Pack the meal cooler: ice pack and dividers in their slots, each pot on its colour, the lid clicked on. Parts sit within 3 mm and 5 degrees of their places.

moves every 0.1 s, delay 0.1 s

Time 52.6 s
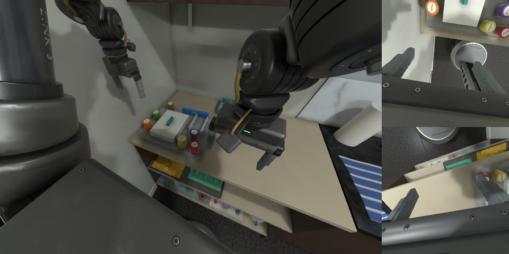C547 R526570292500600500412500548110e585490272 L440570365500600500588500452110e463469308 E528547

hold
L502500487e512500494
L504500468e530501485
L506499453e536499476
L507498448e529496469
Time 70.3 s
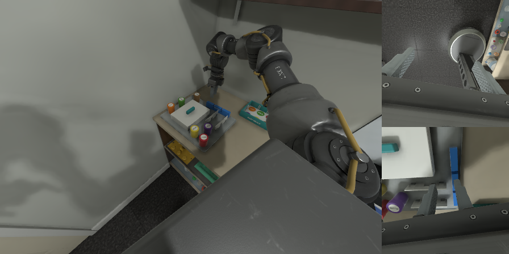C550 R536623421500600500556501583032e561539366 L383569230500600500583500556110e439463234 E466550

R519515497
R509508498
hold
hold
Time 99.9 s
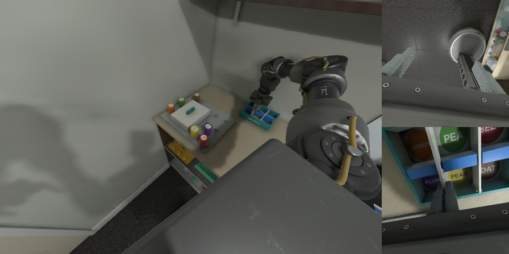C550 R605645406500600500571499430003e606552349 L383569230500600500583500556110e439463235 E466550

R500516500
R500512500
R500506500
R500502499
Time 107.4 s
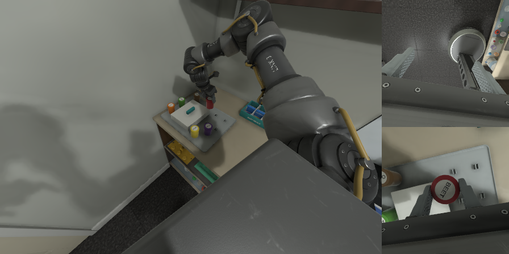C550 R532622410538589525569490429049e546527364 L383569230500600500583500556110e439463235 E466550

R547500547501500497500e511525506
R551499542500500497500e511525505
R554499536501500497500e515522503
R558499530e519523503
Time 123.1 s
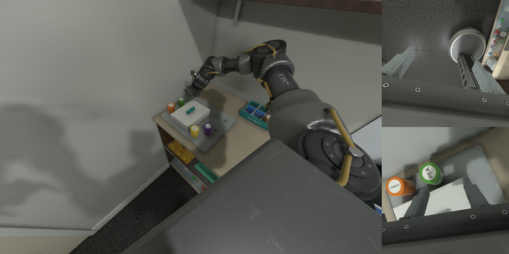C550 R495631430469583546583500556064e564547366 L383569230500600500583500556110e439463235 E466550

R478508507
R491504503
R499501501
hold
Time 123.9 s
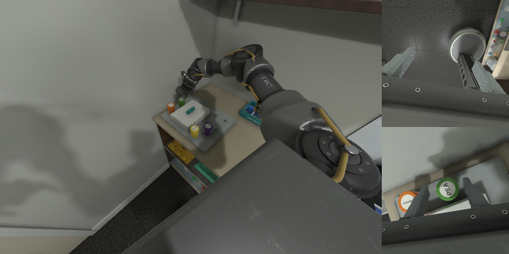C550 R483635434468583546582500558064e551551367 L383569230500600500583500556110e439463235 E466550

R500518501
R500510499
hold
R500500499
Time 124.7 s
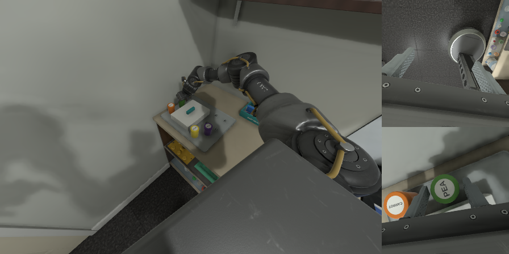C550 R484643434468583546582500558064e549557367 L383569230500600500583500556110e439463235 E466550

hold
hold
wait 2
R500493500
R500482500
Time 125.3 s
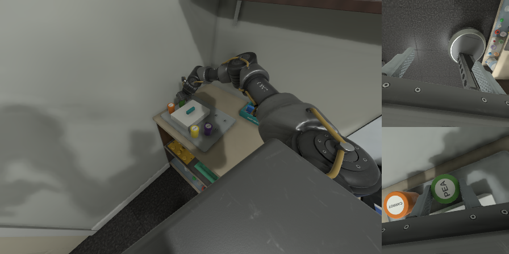C550 R484643434468583546582500558049e549557367 L383569230500600500583500556110e439463235 E466550

R500469500e506478501
R500461500e505472500
R510460498500501500500e516473499
R527463496500502500500
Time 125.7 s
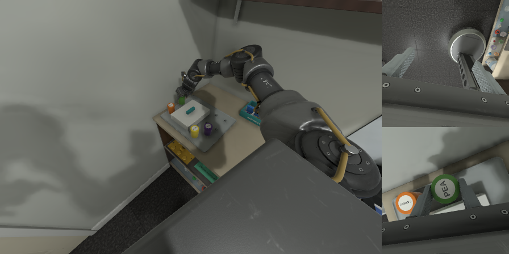C550 R484633434468583546582500558049e551550367 L383569230500600500583500556110e439463234 E466550

R547473494500504500500
R561485492500506500500
R568495491499507500500
R570499491499507500500
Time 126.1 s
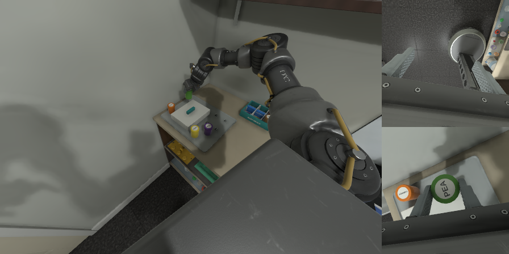C550 R500622432470583548585499553049e568542365 L383569230500600500583500556110e439463235 E466550

R569500491500508500500
R568500491500509500500e554502478
R569500490500509500500e552503475
R570500490500509500500e549504473
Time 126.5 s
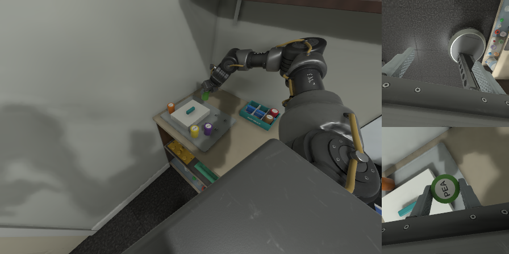C550 R528622428476583551590500544049e591543358 L383569230500600500583500556110e439463234 E466550

R570500490500509500500
R570500491500510500500
R569499491500510500500
R569499491500510500500
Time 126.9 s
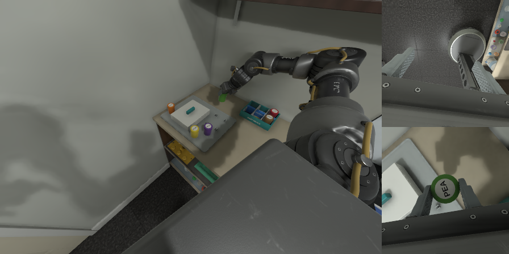C550 R556622424482583553595500532049e610546345 L383569230500600500583500556110e439463235 E466550

R568499490500509500500
R570500490500508499500
R570500490500508499500
R570500490500508500500
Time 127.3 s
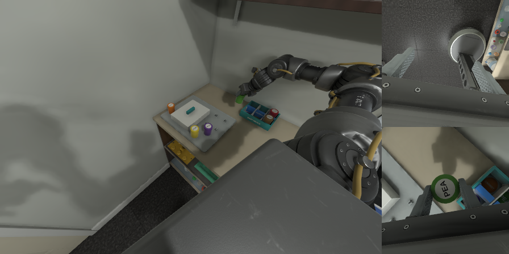C550 R583622420489583555598500520049e625552331 L383569230500600500583500556110e439463235 E466550

R567499491500507500500e518516471
R564499491500505500500
R555501492500503500500
R542504494
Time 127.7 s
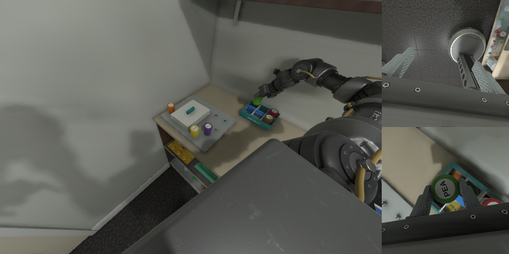C550 R611621416494583555599500511049e633558319 L383569230500600500583500556110e439463235 E466550

R526503497
R511502498
hold
hold
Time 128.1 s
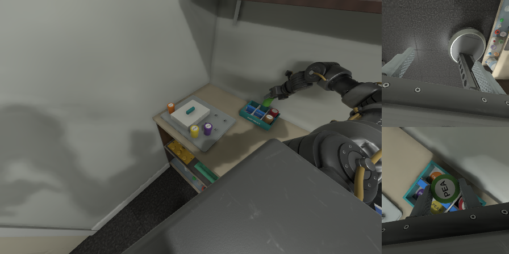C550 R623623414494583556600500510049e635559315 L383569230500600500583500556110e439463235 E466550

hold
R500512500
R500524500
R500532500e498504503
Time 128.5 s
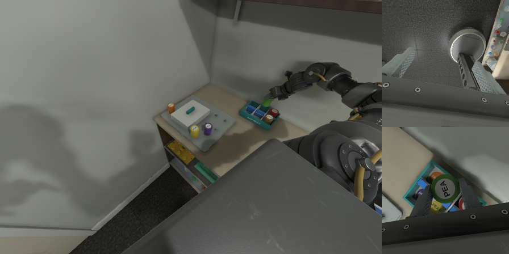C550 R623624414495583555600500510049e635559315 L383569230500600500583500556110e439463235 E466550

R499531500501501499500e498504503
R500528500e498502503
R500524499e497498506
R500517499e497495506
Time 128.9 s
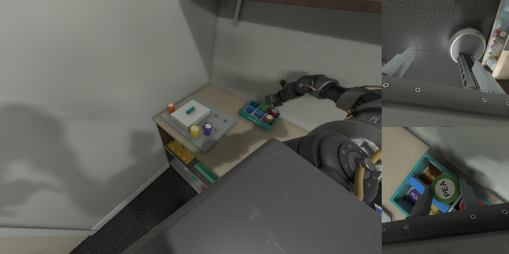C550 R623637414496583556600499509049e634560317 L383568230500600500583500556110e439463234 E466550

R499512499
R500507499
hold
hold
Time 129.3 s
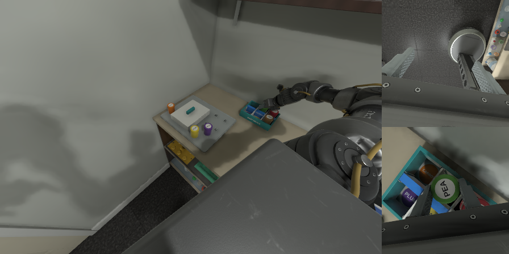C550 R623643414496583556600499509049e633559319 L383569230500600500583500556110e439463235 E466550

R500500500500499500515
hold
hold
hold
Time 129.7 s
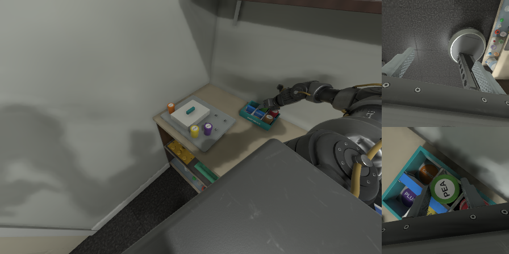C550 R623643414495583556600499509064e633559319 L383569230500600500583500556110e439463235 E466550

R500497499
R500488499
R499477500
R495469500
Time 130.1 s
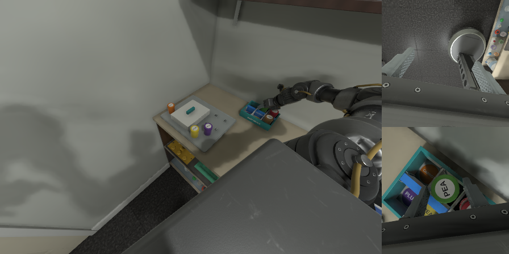C550 R623641414495583556600499509064e633559318 L383569230500600500583500556110e439463234 E466550

R487468500
R466479501499497500500
R446491502499495500500
R434499502500493500500
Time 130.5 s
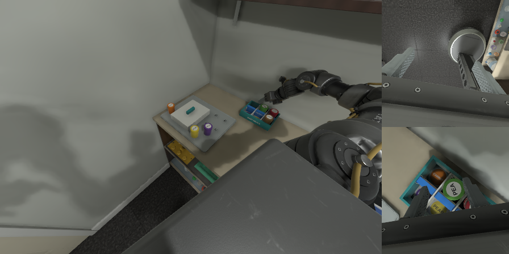C550 R617630414495583556599499511064e634558317 L383569230500600500583500556110e439463235 E466550

R432500502500492500500
R431500502500491500500
R430500501500490501500
R431500501500490501500
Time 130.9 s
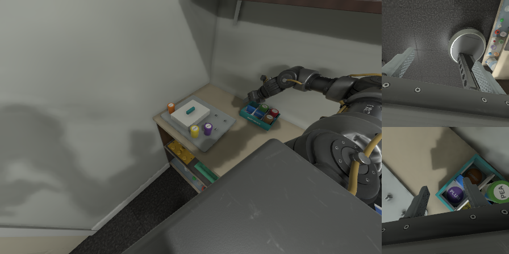C550 R591630415489583555598499521064e629555326 L383569230500600500583500556110e439463235 E466550

R431500501500489500500
R431499502500489500500
R431500501500489500500
R432499501500489500500e463490532
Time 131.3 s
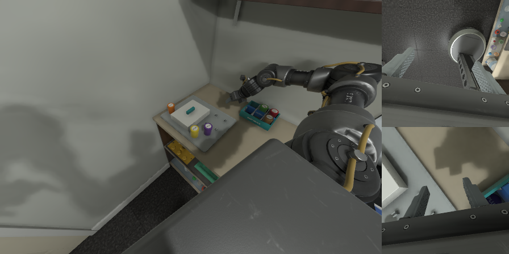C550 R563630416481583553594499535064e618551339 L383569230500600500583500556110e439463235 E466550

R431500500500488500500e459490532 Le500500499
R432499501500489500500e456491531
R432500501500489500500e455496528
R431499501500489501500e452494526
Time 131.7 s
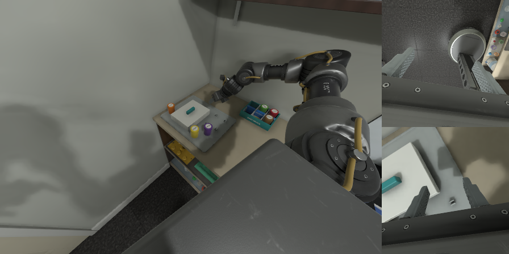C550 R535630417473583549587499549064e602548352 L383569230500600500583500556110e439463234 E466550

R432500500500489501500e450497524
R432499500500490500500
R433499501500491500500
R433499501500492500500
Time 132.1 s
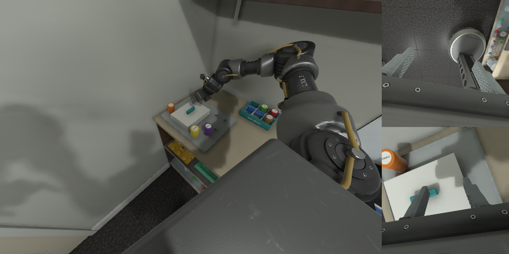C550 R507630417466583545579499561064e582546362 L383568230500600500583500556110e439463234 E466550

R433500501500493500500
R436502500500494500500
R441504501500495500500
R453507500
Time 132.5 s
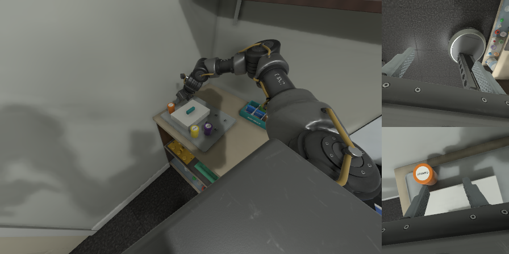C550 R481630418462583541572499569064e559547367 L383568230500600500583500556110e439463234 E466550

R467509500e467506499
R483506500e482503499
Re493501500
hold
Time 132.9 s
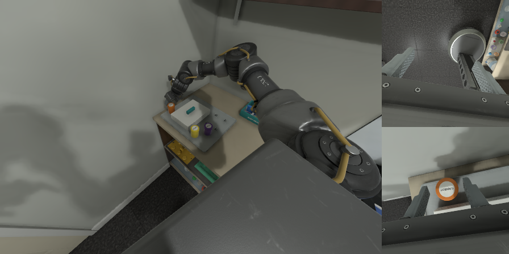C550 R466633418461583539570499571064e545550367 L383569230500600500583500556110e440463234 E466550

hold
hold
hold
R500513500500500501500
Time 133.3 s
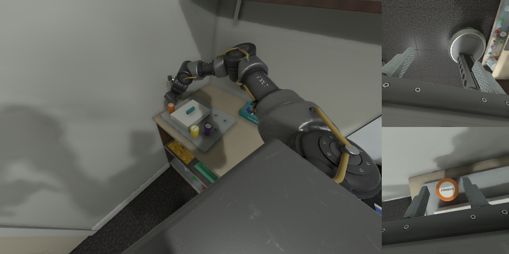C550 R466633418461583540571499571064e545550367 L383569230500600500583500556110e439463234 E466550

R500524500
R501527500
R500518500
R500510500
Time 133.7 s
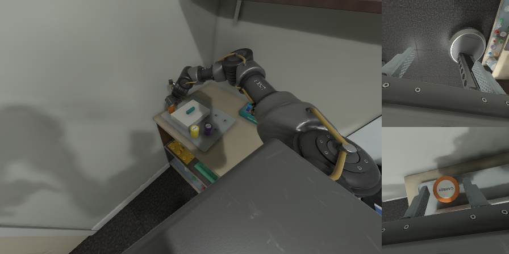C550 R466640418460583540571500571064e544554367 L383569230500600500583500556110e439463234 E466550

hold
R500500499
hold
hold
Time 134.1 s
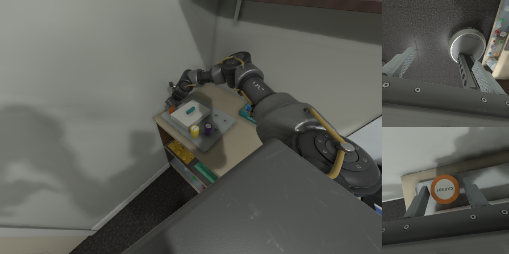C550 R466643418460583540571500571064e544556367 L383569230500600500583500556110e439463234 E466550

hold
R500500500500500500481
hold
hold
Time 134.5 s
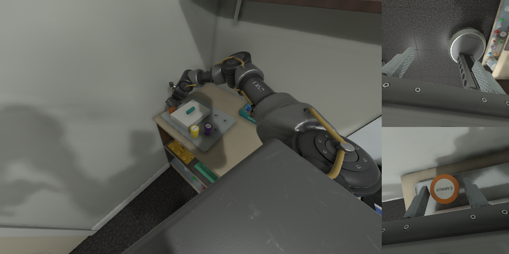C550 R466643418460583540571500571064e544556367 L383569230500600500583500556110e439463234 E466550

hold
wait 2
R500498500
R500487500
R500475500
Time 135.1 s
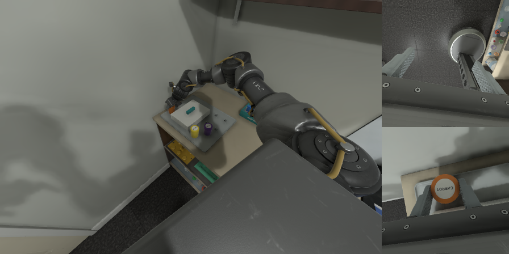C550 R466643418460583540571500571049e544556367 L383569230500600500583500556110e439463234 E466550

R504464500
R512460500500501500500
R531462502500504500500e530473500
R550470503500506500500e544477498
